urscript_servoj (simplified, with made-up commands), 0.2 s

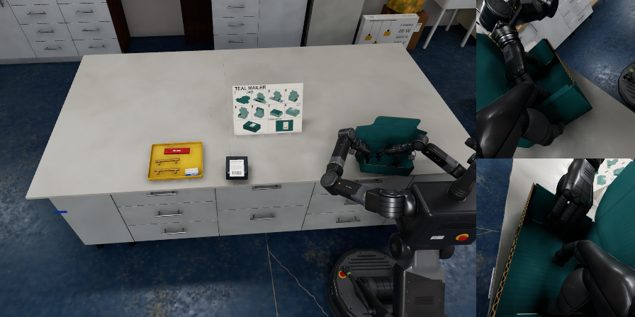R joints 52 22 -51 92 -121 71 169, 501 -17 17, 1 1 -100, 47 88 1, 66, tips 14 4 124, 23 84 125, 7 85 125, -10 41 65, -22 39 59. L joints 54 29 -40 76 90 -88 -67, 500 127 26, -2 -11 -99, 14 98 -12, 12, tips 15 -34 123, 21 -61 125, 4 -61 124, -12 -62 121, -27 -61 109. Torso joints 274. Base. Camera -690 865 1466, 65 -2 -76, -3 -100 0
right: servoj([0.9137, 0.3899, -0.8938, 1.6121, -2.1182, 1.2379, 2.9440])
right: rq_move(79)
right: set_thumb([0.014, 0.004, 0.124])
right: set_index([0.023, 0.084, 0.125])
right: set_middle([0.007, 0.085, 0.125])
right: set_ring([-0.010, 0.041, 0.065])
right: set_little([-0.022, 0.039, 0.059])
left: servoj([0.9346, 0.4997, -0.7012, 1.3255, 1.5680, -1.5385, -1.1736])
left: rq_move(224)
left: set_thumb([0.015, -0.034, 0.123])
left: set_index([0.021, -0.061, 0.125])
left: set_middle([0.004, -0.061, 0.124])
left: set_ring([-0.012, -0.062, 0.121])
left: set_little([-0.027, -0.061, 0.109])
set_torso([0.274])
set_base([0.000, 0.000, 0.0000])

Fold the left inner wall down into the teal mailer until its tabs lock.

right: servoj([0.8904, 0.3922, -0.9030, 1.5973, -2.1240, 1.2184, 2.9296])
right: rq_move(85)
right: set_thumb([0.015, 0.008, 0.124])
right: set_index([0.023, 0.086, 0.125])
right: set_middle([0.007, 0.087, 0.126])
right: set_ring([-0.010, 0.041, 0.064])
right: set_little([-0.021, 0.039, 0.058])
left: servoj([0.9348, 0.4988, -0.7018, 1.3204, 1.5674, -1.5384, -1.1752])
left: rq_move(255)
left: set_thumb([0.018, -0.065, 0.109])
left: set_index([0.020, -0.044, 0.118])
left: set_middle([0.005, -0.053, 0.121])
left: set_ring([-0.012, -0.061, 0.120])
left: set_little([-0.027, -0.060, 0.108])
set_torso([0.273])
set_base([0.000, 0.000, 0.0003])
